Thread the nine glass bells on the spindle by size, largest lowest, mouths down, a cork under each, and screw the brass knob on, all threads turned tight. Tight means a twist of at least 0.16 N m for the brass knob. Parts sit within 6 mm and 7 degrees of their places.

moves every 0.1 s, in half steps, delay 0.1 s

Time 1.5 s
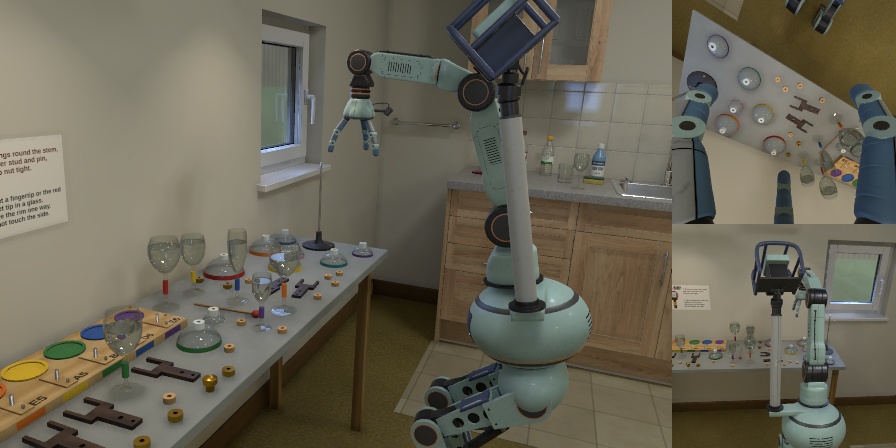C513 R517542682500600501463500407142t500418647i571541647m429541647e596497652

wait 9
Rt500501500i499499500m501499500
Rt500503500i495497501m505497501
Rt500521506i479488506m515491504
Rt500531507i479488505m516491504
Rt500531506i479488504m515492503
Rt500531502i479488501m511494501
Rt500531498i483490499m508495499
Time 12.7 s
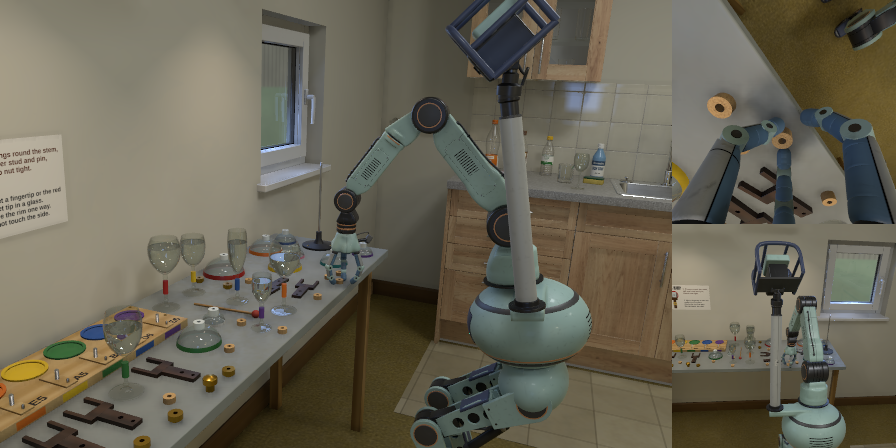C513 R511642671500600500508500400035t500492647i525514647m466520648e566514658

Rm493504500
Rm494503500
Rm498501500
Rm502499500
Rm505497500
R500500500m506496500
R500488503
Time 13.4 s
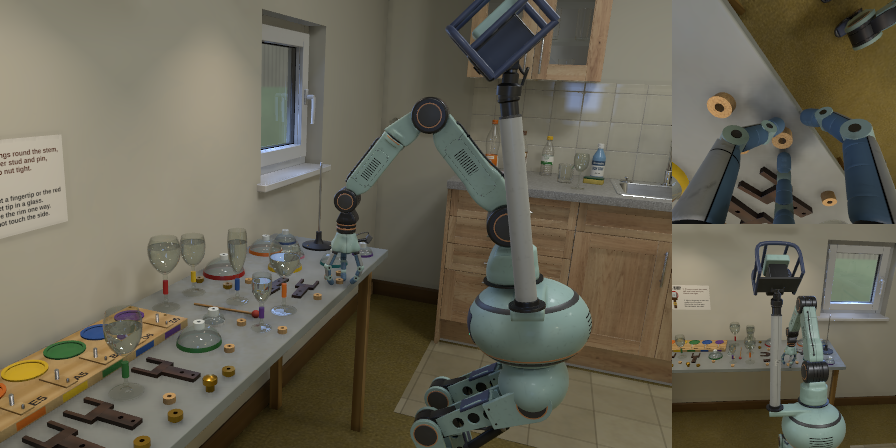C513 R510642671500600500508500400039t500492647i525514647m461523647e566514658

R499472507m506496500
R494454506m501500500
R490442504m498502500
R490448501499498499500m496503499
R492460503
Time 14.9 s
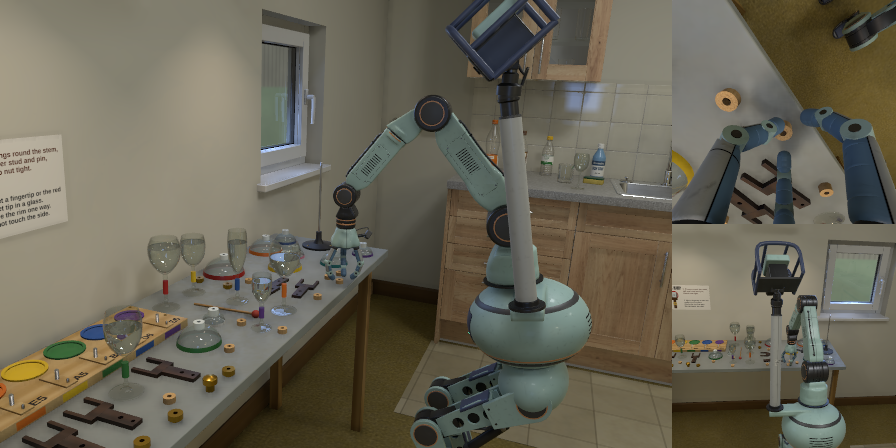C513 R511640671501600500509500400037t500492647i525514647m463522647e568513657

R500514500
hold
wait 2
Rm505497501
hold
hold
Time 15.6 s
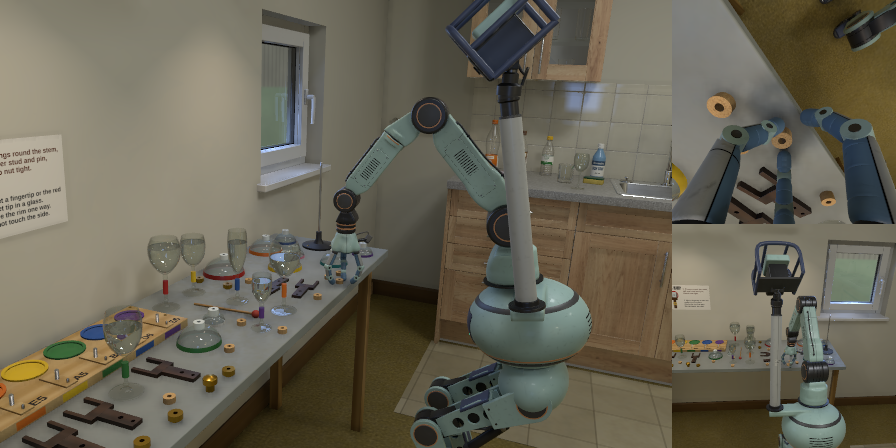C513 R511642671500600500509500400037t500492647i525514647m464521647e566514658

Rm506496500
Rm506496500
Rm506496500
Rm506497499
Rm507496499
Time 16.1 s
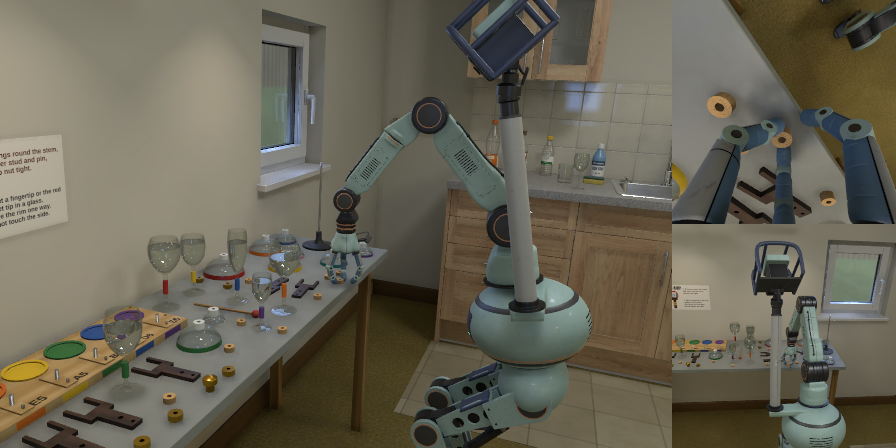C513 R510642671500600500509500400030t500492647i525514647m472516648e566514658

Rm508496498
Rt500501499m508495498
Rt500502498m508495497
Rt500504497m507494497
R500496500t500506497m507494497
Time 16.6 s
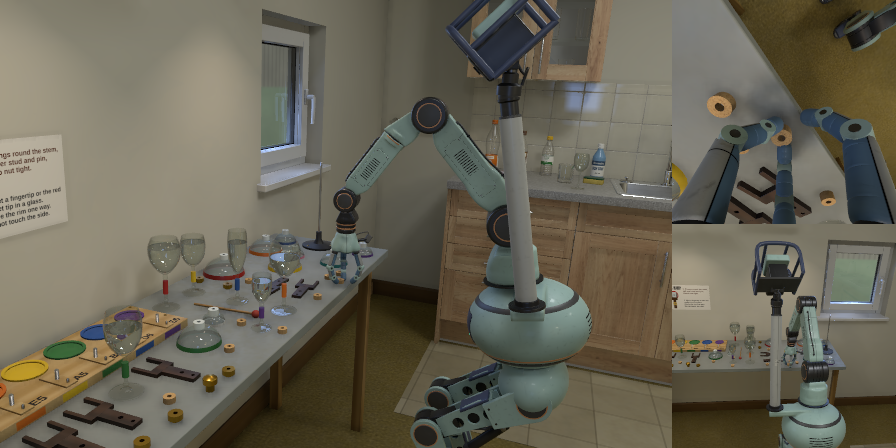C513 R510642671500600500509500400029t500490647i525514647m476515647e566514658

R500476500500502500500
R500450500
R501432504500510500500
R504422510500520500500
R506426517500528500500
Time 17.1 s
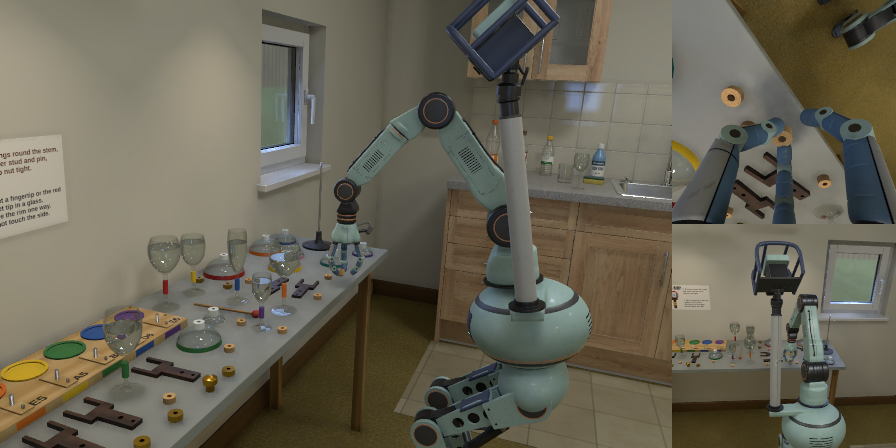C513 R511633671500600500505500400028t500492646i525514647m475515647e572510656

R506434520500534500500
R506438523501536499500
R506436523501538499500
R507438524499538499500
R509438528499536499500
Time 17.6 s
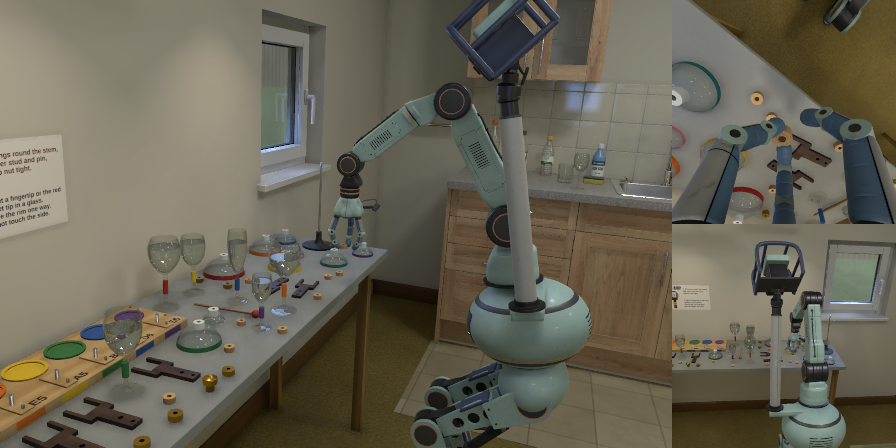C513 R512614676500600501474501403028t500492646i525514647m475515647e582504655

R509436534501536499500
R509436534501538499500
R509436537499538499500
R510436541499536499500
R511434545501536499500
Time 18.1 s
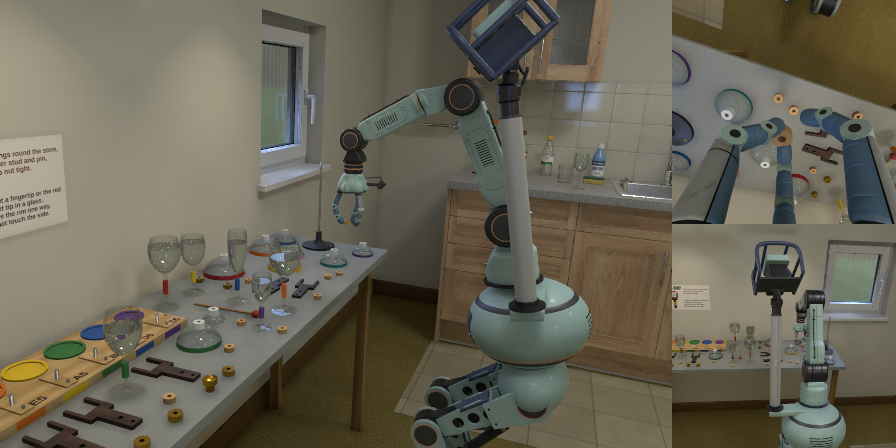C513 R515597685501600500443500418028t500492646i525514647m475515647e589501655

R510434547501536499500
R509434548501536499500
R510434549500536497500
R510432549499538499500
R507432549500536500500
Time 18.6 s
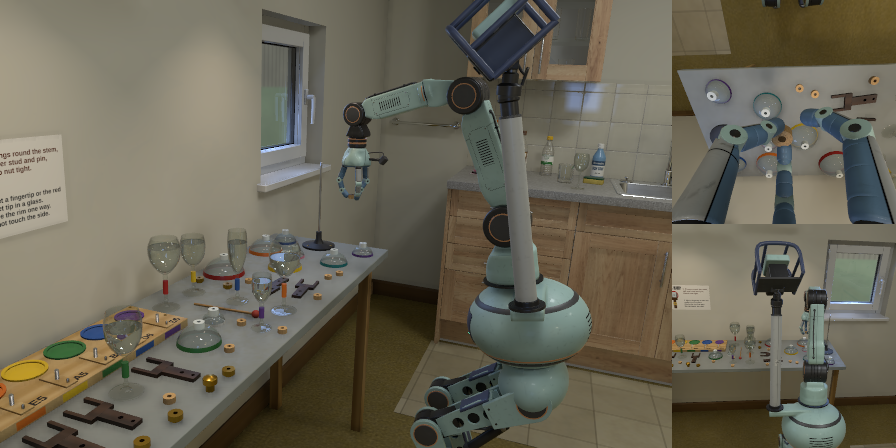C513 R518578698502600500418501442028t500492646i525514647m475515647e591500656

R507432552501536499500
R507432552501538499500
R506432554500538500500
R507434552499534499500
R504442547499530499500
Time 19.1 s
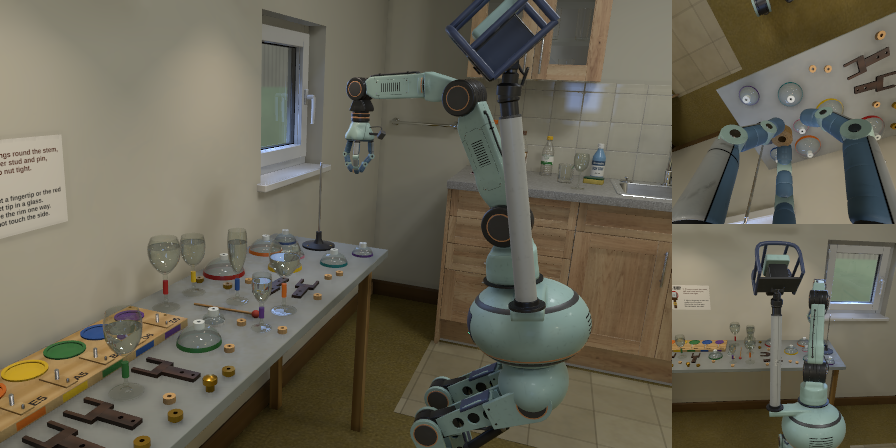C513 R520559712501600499403501474028t500492646i525514647m475515647e589502661

R503456537501524499500
R503476520501514499500
R501492504
hold
hold
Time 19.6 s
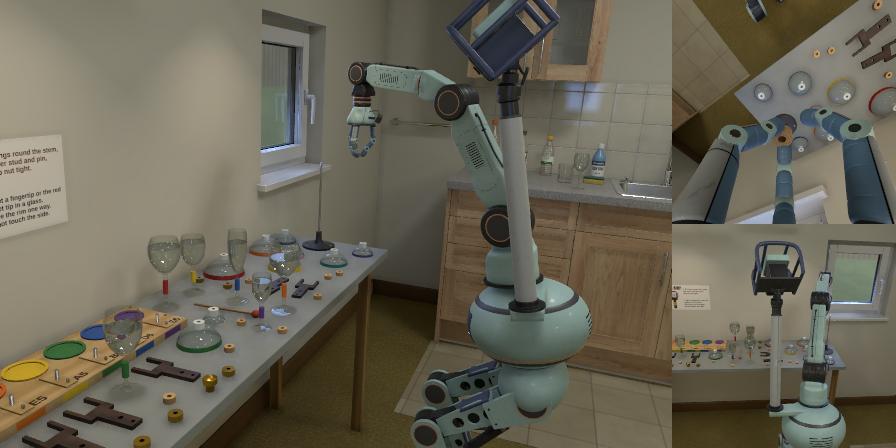C513 R521549719502600498400502492028t500492646i525514647m475515647e585505667

hold
B504497500
B512490500
B521483500
B529477500
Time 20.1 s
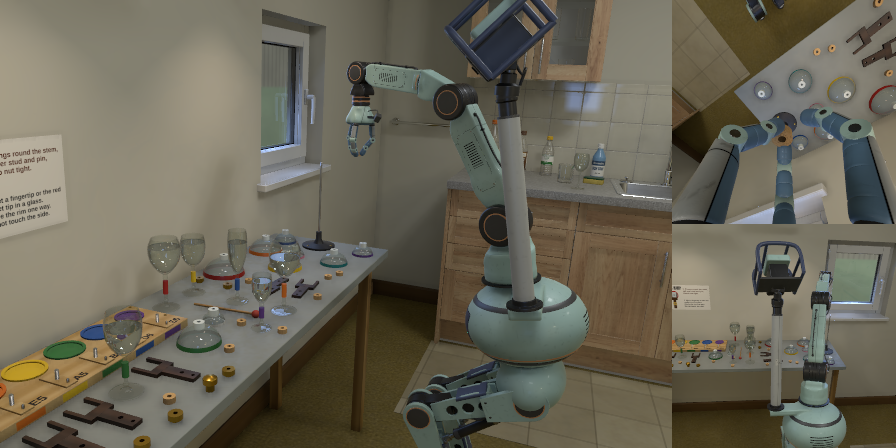C513 R520549722502600499400502492028t500492646i525514647m475515647e584505669

B535473500
B540469500
B543466500
B544465500
B544466500
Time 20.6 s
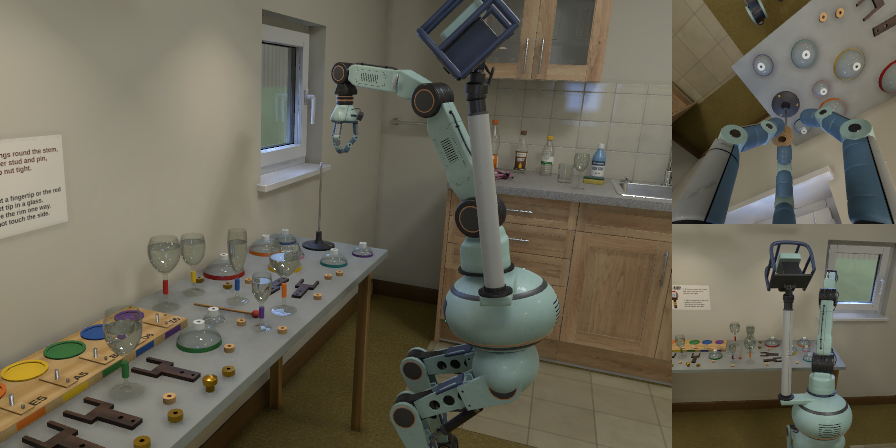C513 R506550745502600498400502492028t500492646i525514647m475515647e572505690

B541469500
B536472500
B530476500
B523482501
B515488501
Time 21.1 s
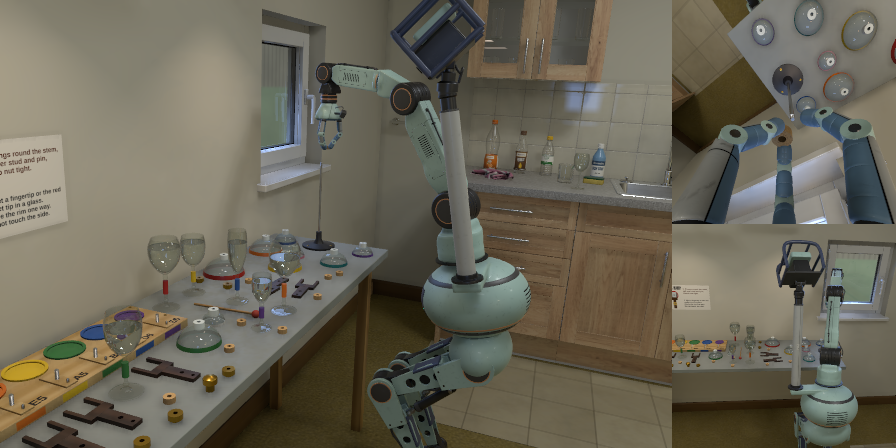C513 R493550767502600498400502492028t500492646i525514647m475515647e558505712

B507495500
hold
hold
hold
hold
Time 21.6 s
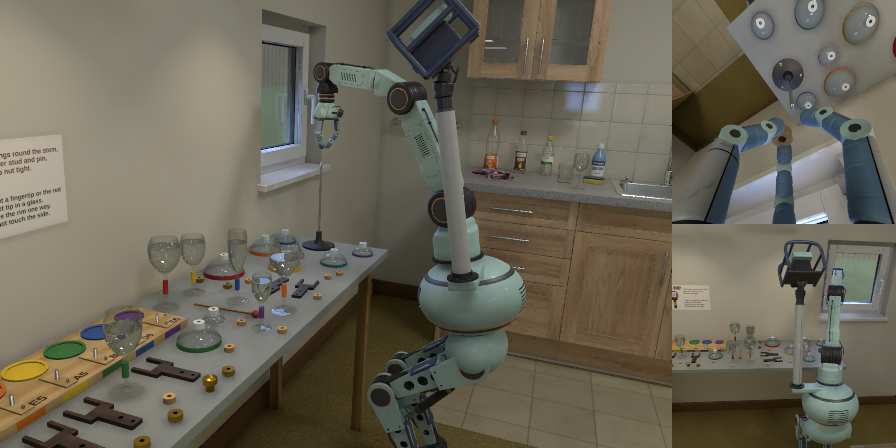C513 R491549769502600498400502492028t500492646i525514647m475515647e556505717

R501520501
R504536501
R503538503
R501530501
R500518500
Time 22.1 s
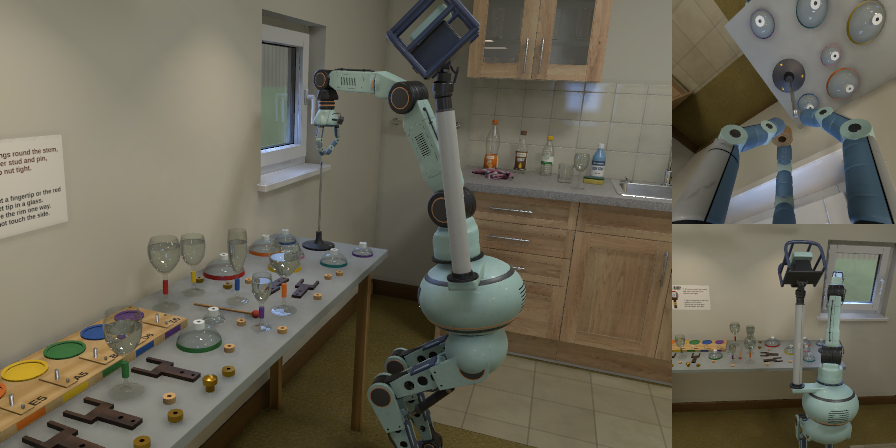C513 R492556770502600498400502492028t500492646i525514647m475515647e557504716

hold
hold
hold
R496506490501500504500
R490510479503500506500
R490512476504500504500
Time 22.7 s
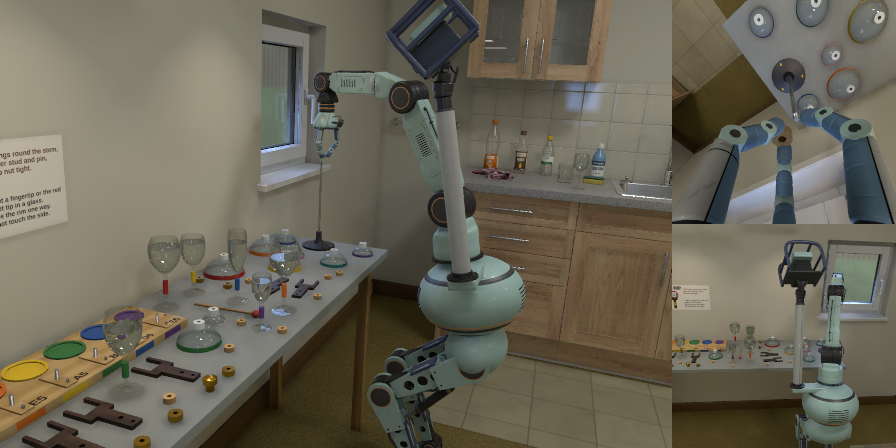C513 R491558769501600499400501492028t500492646i525514647m475515647e557503715

R491510480
R494506489501500501500
R497502494
hold
hold
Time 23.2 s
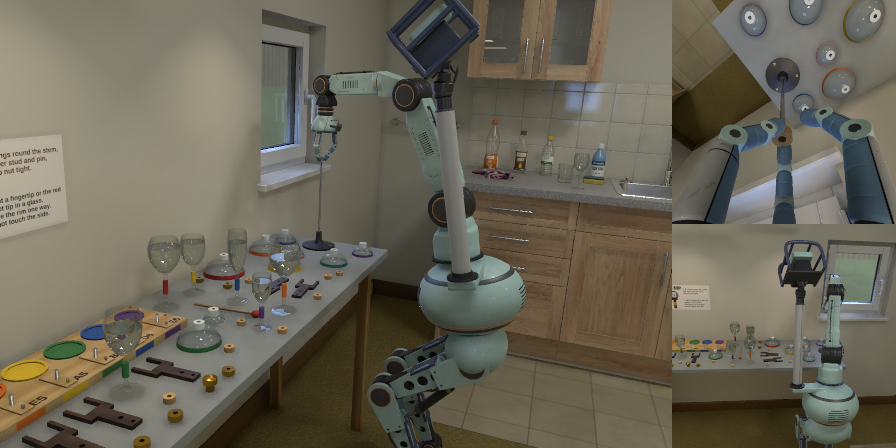C513 R489560765499600501400499491028t500492646i525514647m475515647e559502712

hold
R500502500
R500506500
R500508500
R500508500
R500508500
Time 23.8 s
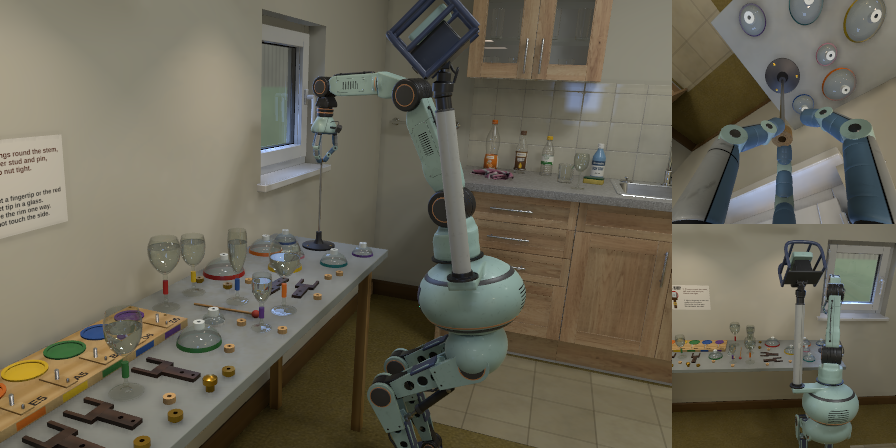C513 R489562765499600501400499491028t500492646i525514647m475515647e559502712

R500510500
R500512500
R500512500
R500510500
R500508500
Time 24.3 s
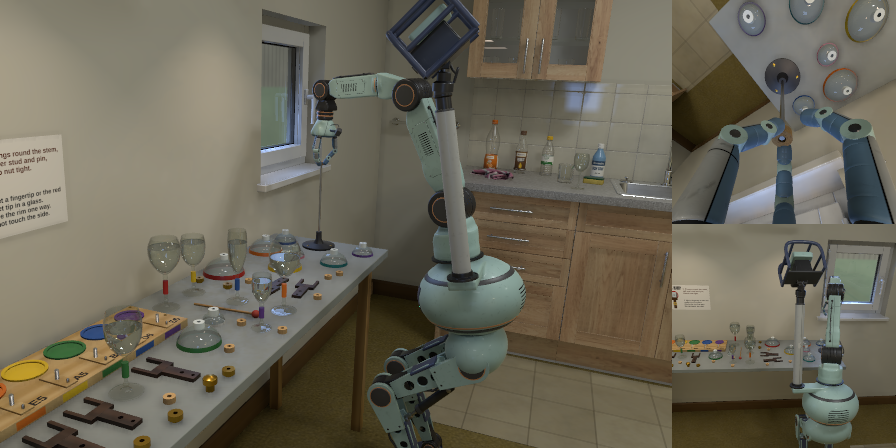C513 R489565765499600501400499491028t500492646i525514647m475515647e559502712

hold
hold
hold
R501506501493502507500
R503514503486502514500
R504522504479500521500
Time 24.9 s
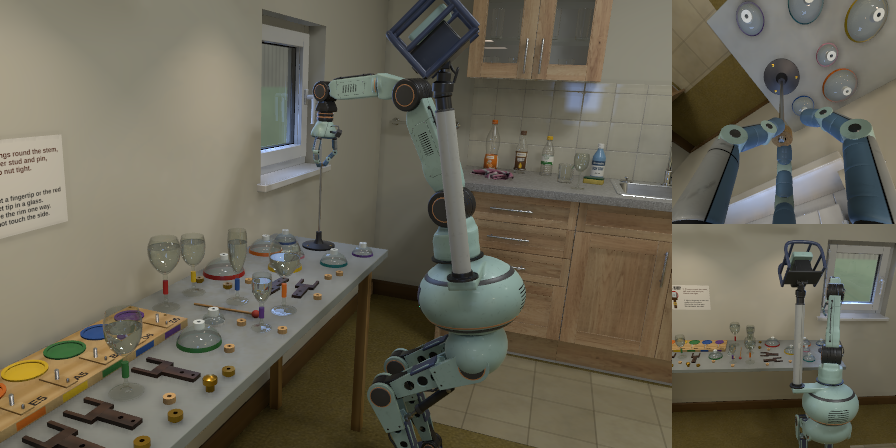C513 R489566765497600499400497492028t500492646i525514647m475515647e560502712

R504526504475500526500
R504528504473500527500
R504528504473500527500
R503528506473500527500
R504530504475500526500
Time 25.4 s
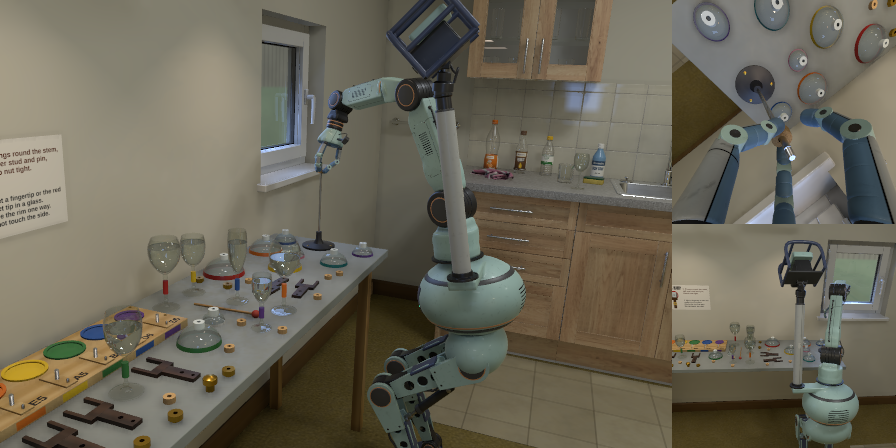C513 R490573765475594477404473495028t500492646i525514647m475514647e562501715

R503538503477500520500
R503546503482500516500
R501558501
R500566500497500503500
R499564499
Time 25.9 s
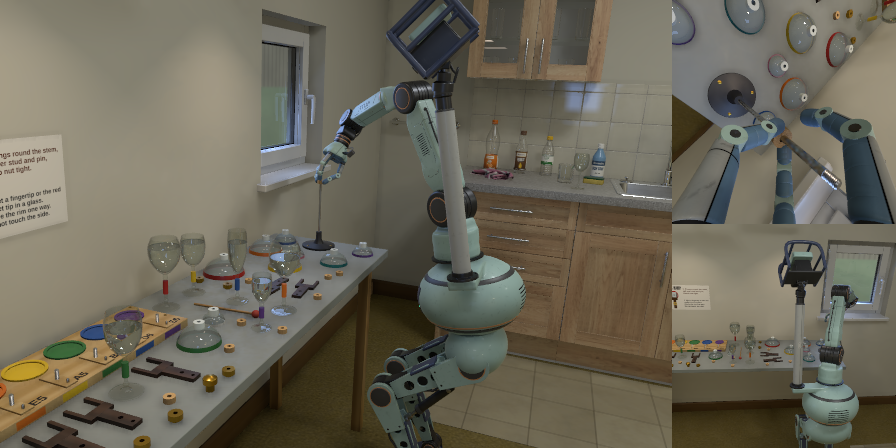C513 R490584766460583461410457501028t500492646i525514647m475515647e561504722

R500554500
R500530500
hold
R500502500
hold
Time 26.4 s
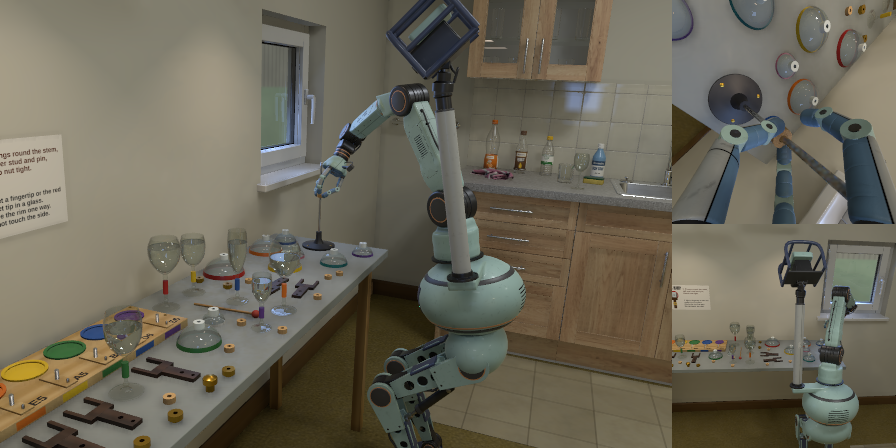C513 R490595766460583461410457501028t500492646i525514647m475515647e559506725

R500504500
R500522500
R500544500
R499560499
R500568500
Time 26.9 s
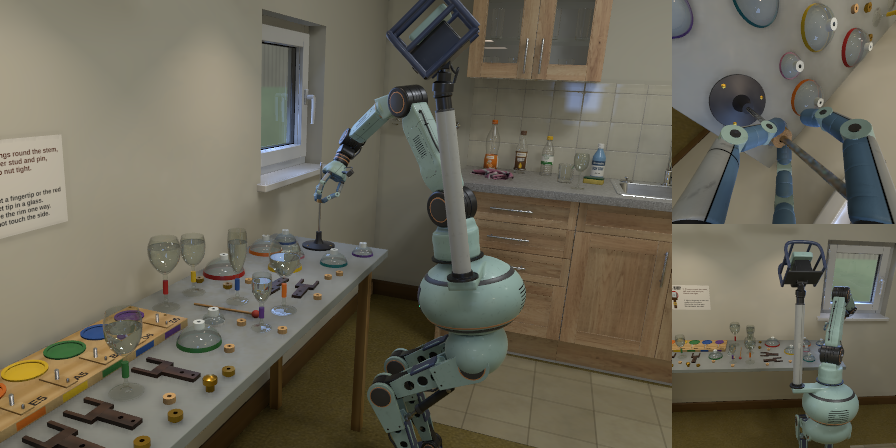C513 R490601766460583461410457501028t500492646i525514647m475515647e558507726

R500570500
R500570500
R500568500
R501564499
R501550499
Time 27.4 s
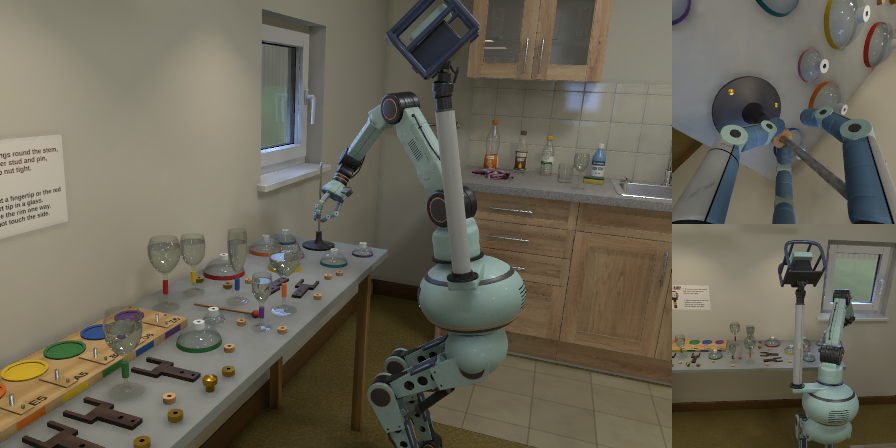C513 R490620766460583461410457501028t500492646i525514647m475514647e553513733

R500530500
R500518500
R500514500
hold
R500504500
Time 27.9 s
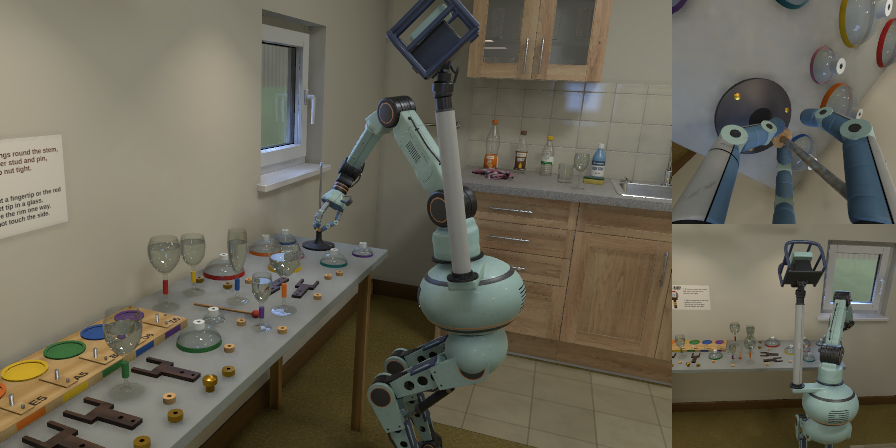C513 R490627766460583461410457501028t500492646i525514647m475515647e550517736

hold
hold
Rt500500501m495503500
hold
Rt500500502m495503500
Rt500500501m494503500
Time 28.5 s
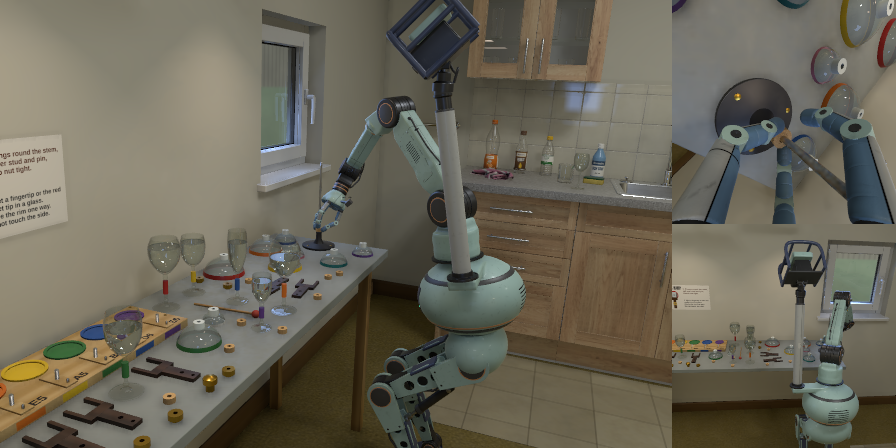C513 R490627766460583461410457501030t500492647i525514647m472516647e550517736

Rm494503500
Rt500501499m494503500
Rt500501497
Rt500499498
Rt500499498
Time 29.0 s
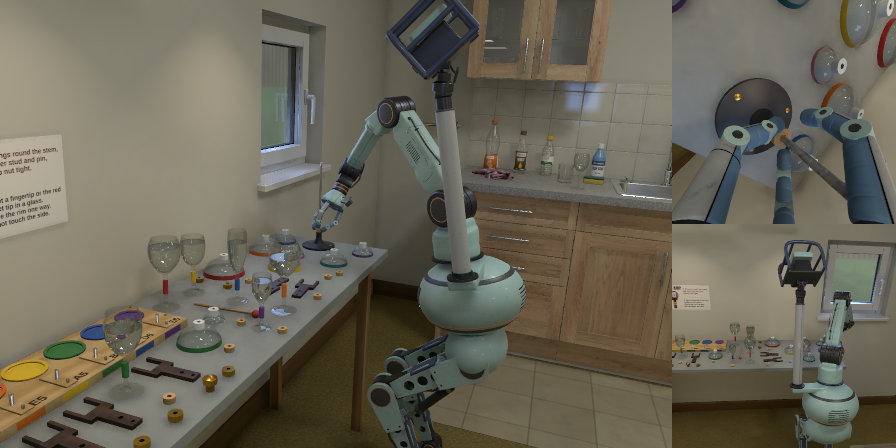C513 R490627766460583461410457501036t500492647i525514647m464520647e550517736

hold
Rt500501500
Rt500501501
R503498500
R521484507t500501501
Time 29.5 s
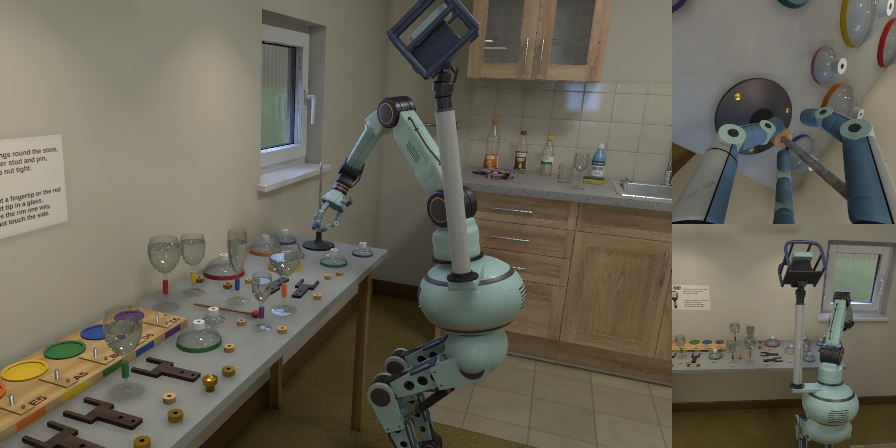C513 R490627766460583461410457501037t500491646i525514647m464521647e550517736

R542470514500502500500
R557458508500506500500
R558454487500512500500
R539462449501522499500
R514472415500528497500
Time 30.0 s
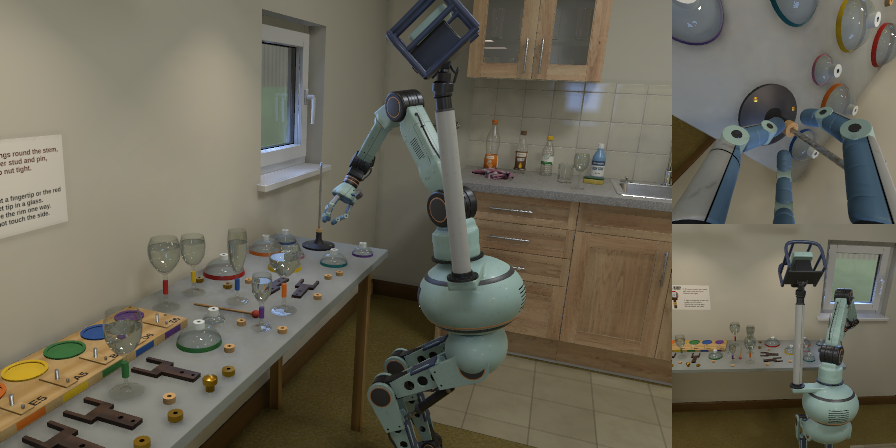C513 R501619766458583463410457506036t500492647i525514647m464521647e557510731

R487482400499528499500m499501500
R466488401499524499500
R445494414499516499500
R430500425499510499500
R421504435
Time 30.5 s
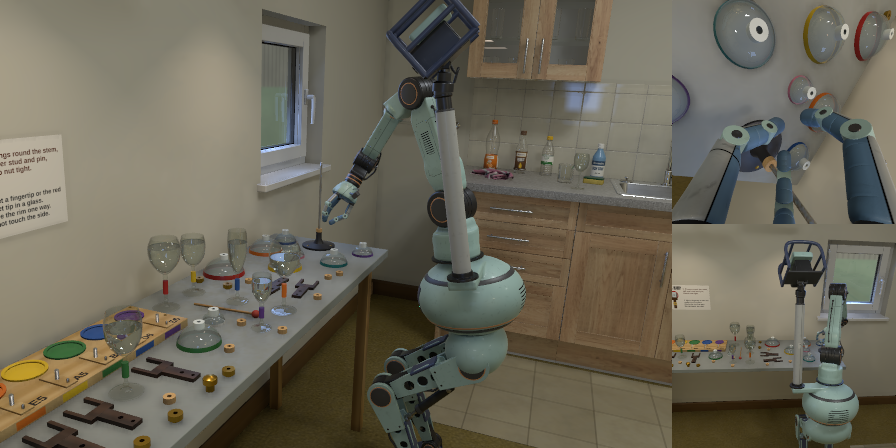C513 R496614742451583473413458526037t500492647i525514647m463522647e564500712

R414504439499498501500
R412506444
R414506442499494501500
R414506439499492501500
R414506439499492501500
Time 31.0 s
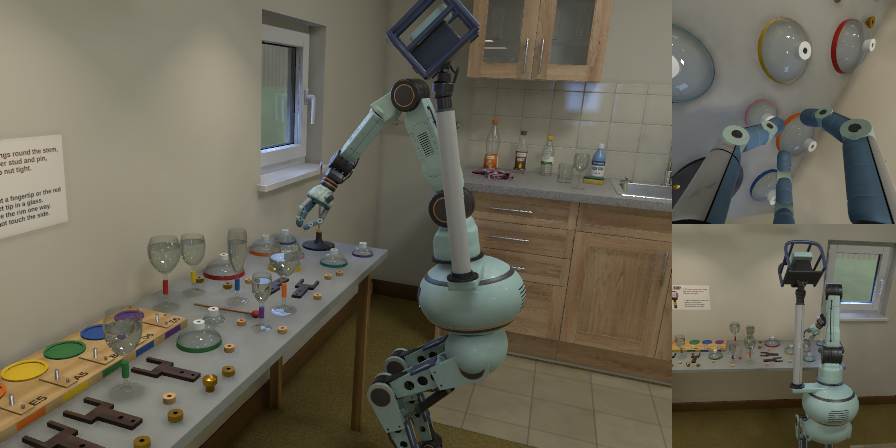C513 R474615726452583473413458526037t500492647i525514647m463522647e556503710

R416504439499490501500
R418504438499488501500
R418504438499486501500
R419504437500486500500
R419504437501486501500
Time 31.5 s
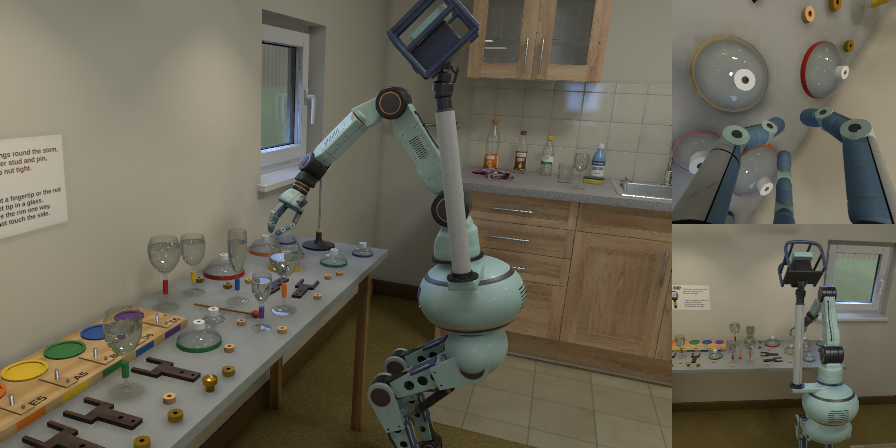C513 R451617709455583467411458518037t500492647i525514647m463522647e543510709

R419504437500486503500
R421504435499484501500
R423504438499484501500
R436504448499488501500
R453502462499492501500
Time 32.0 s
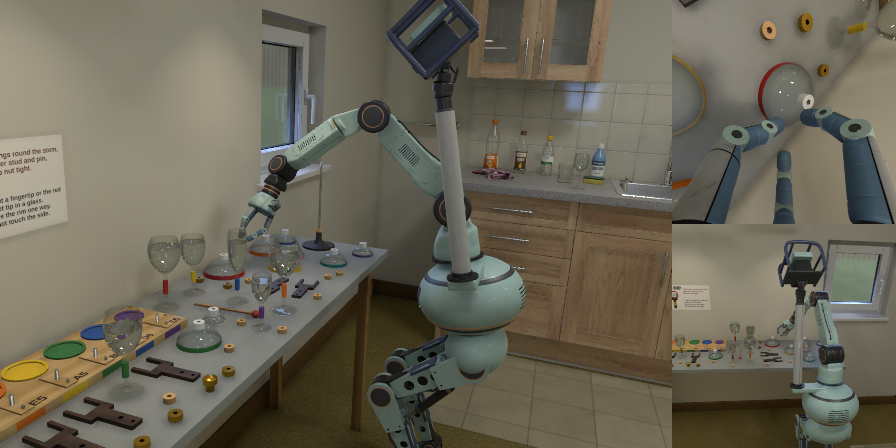C513 R430618691460583462409458505037t500492647i525514647m463522647e528521705

R474500480
hold
hold
hold
R490518484500498500500
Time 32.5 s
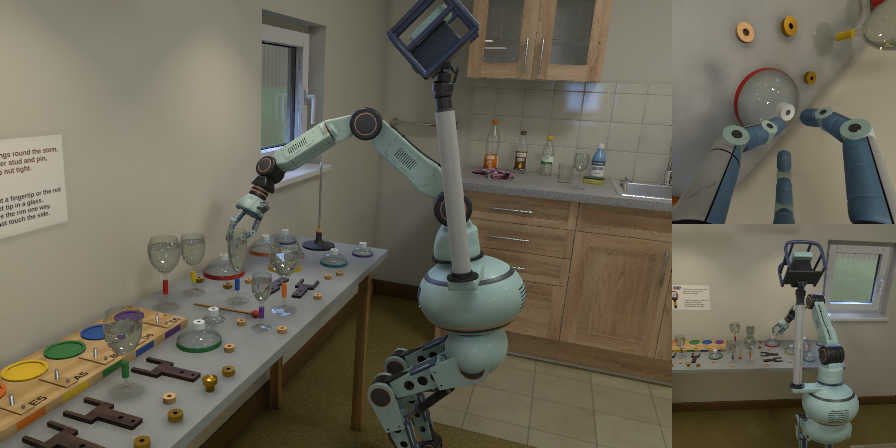C513 R423618686461583460409458502037t500492647i525514647m463522647e524525703

R479534470
R476542468
R479538473
R483530480
R489522489
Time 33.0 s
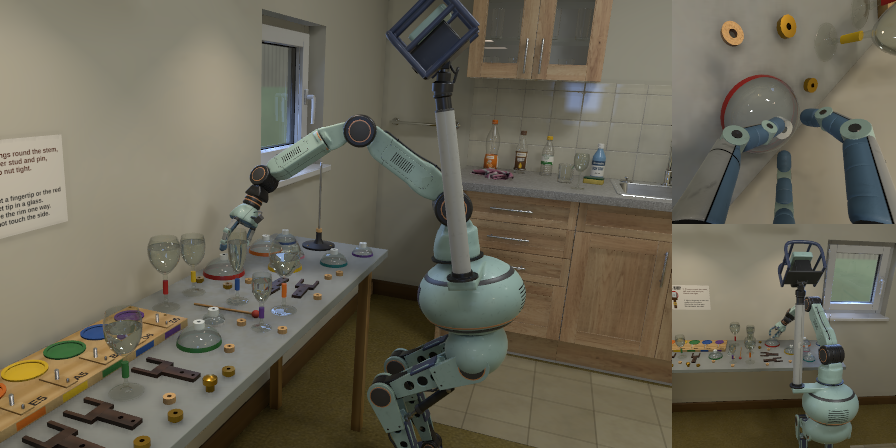C513 R419626680461583459409458501037t500492647i525514647m463522647e519532701

hold
R499504499
R500500500t500500499
hold
Rm508495500
hold
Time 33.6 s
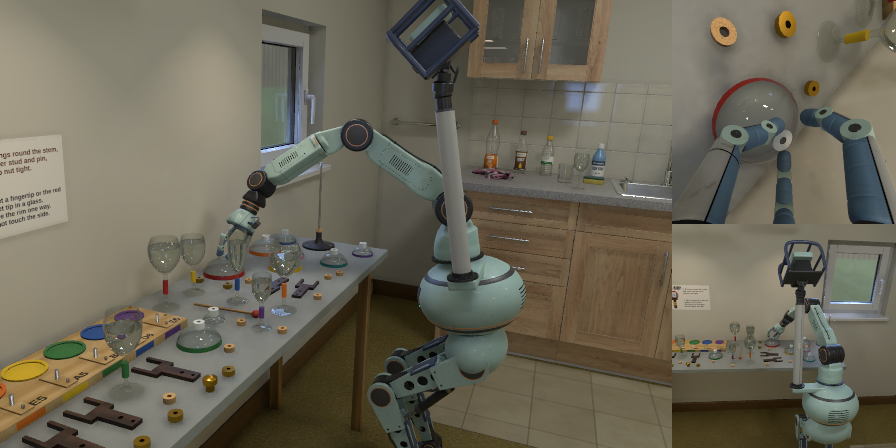C513 R417629678461583459409458501037t500492646i525514647m463522647e517534700

hold
Rt500500501m507496499
Rm504497499
Rm505497499
Rm506496499
Rt500501499m508495498
Rm508495498
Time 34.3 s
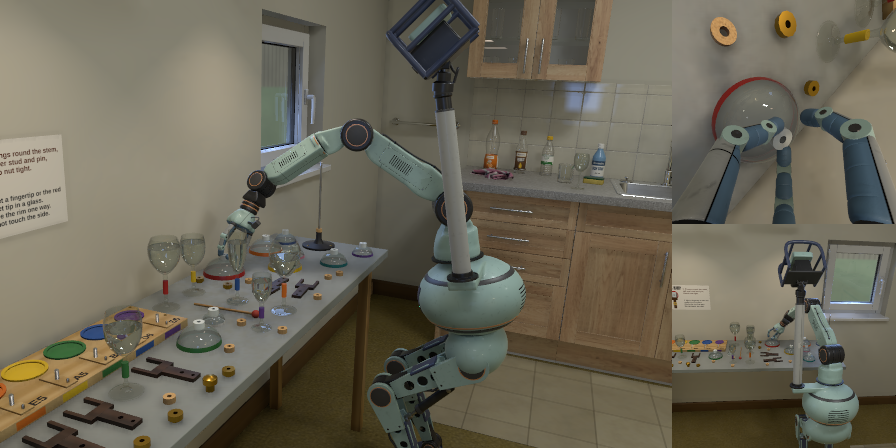C513 R417629678461583459409458501030t500491647i525514647m473516647e517534700

Rt500502498m509495497
Rt500503498
Rt500504498
hold
R500496500
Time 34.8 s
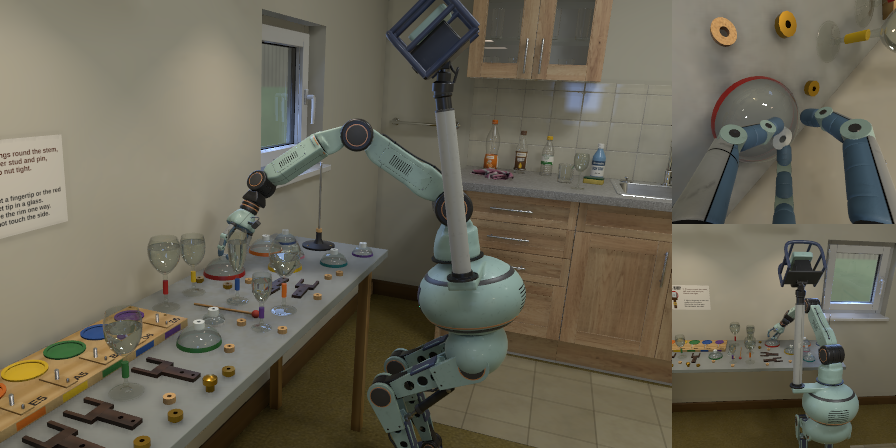C513 R417629678461583459409458501029t500491646i525514647m474515647e517534700

R500474500
R501450504
R511434514500504500500
R521424527500506500500
R535426544500510500500
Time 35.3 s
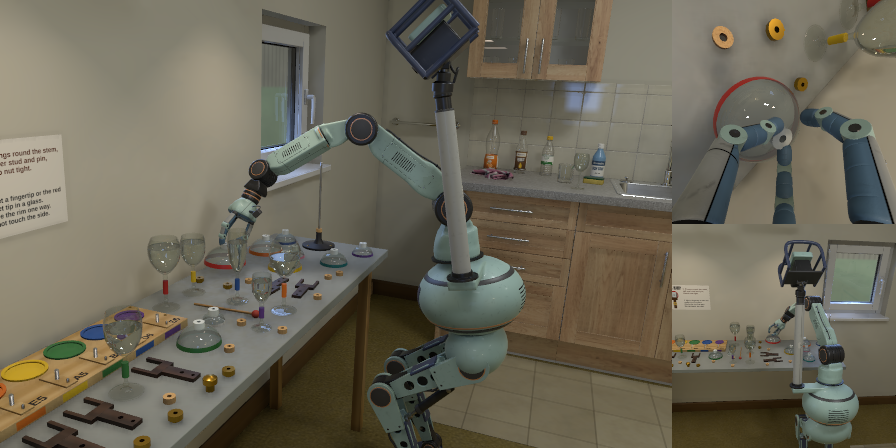C513 R419618680461583460409458503029t500491646i525514647m474516647e520529700

R545430556500512500500
R550434561500512500500
R548436562501514499500
R547436561500514497500
R548434562499514499500
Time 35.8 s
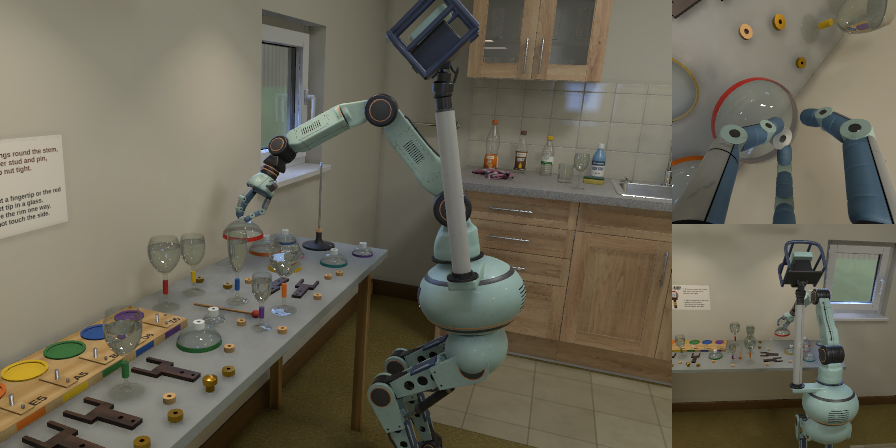C513 R431600696456583465410458513029t500491647i525514647m474516647e535515704

R548436562500512500500
R548436562501512499500
R548434562501510499500
R548436562500506500500
R548434562
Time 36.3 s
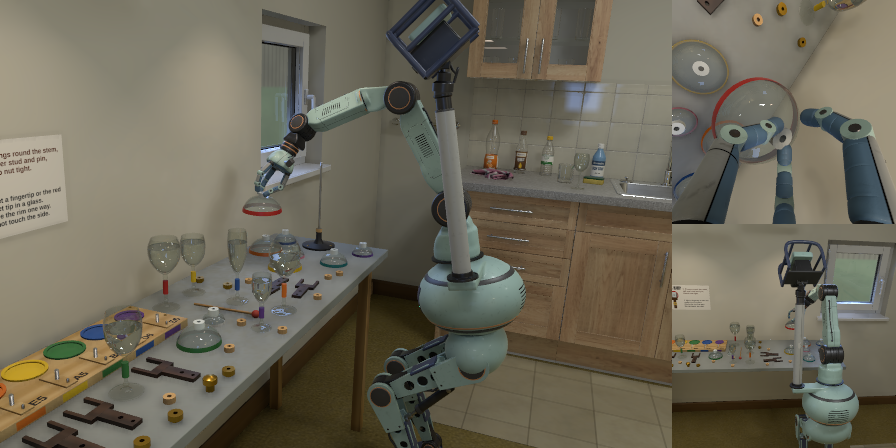C513 R444582712453583470412458523029t500491647i525514647m474516647e551505706

R548434562
R547434563501498499500
R545434562501494499500
R547434561499492499500
R547432563499488499500
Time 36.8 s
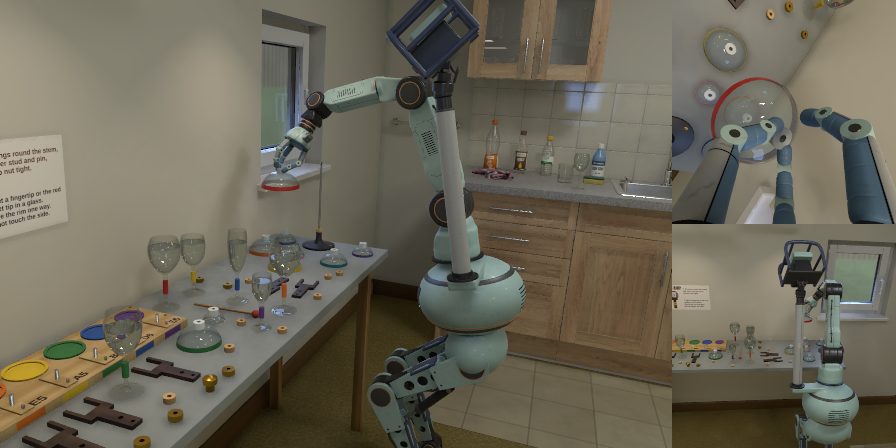C513 R457564729453583469412458521029t500491647i525514647m474516647e561500707

R547432563500484500500
R547434563500482500500
R547434563500482500500
R547436566500482500500
R553446572500482500500
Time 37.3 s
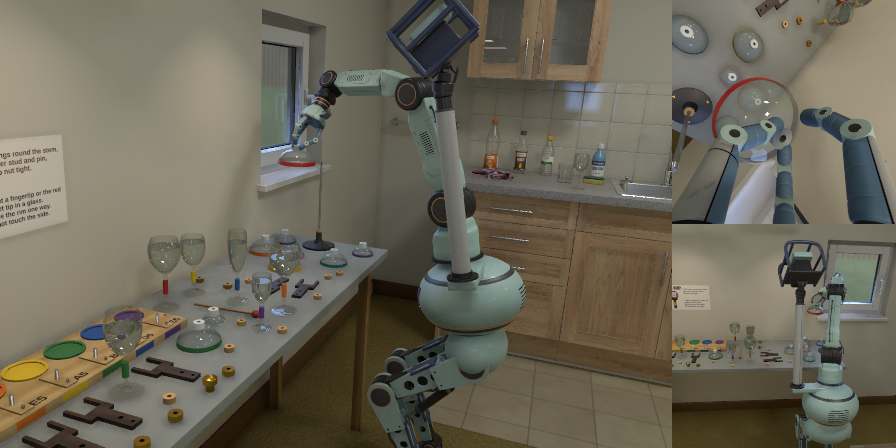C513 R470546746459583462409458508029t500491647i525514647m474516647e561501712

R555462578500486500500
R558482580500492500500
R558502578
R551526565
R538546549
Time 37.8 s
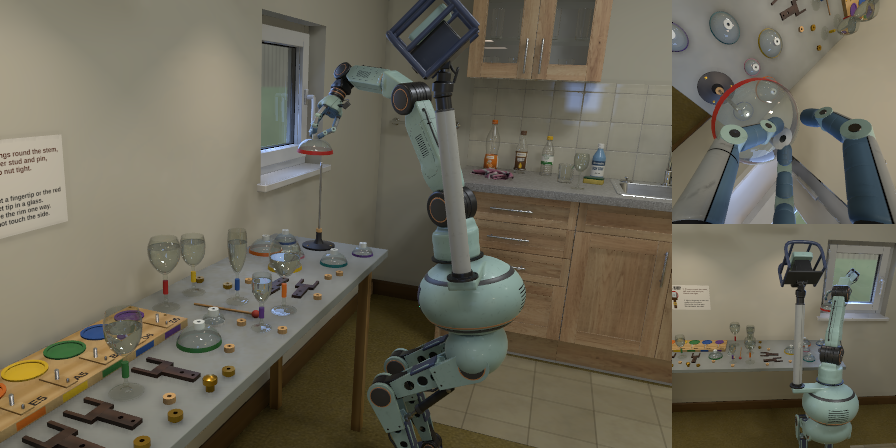C513 R486541766462583459409458501029t500491647i525514647m474516647e560505723

R523558528
R509560511
R503552503
R500540500
R500522500
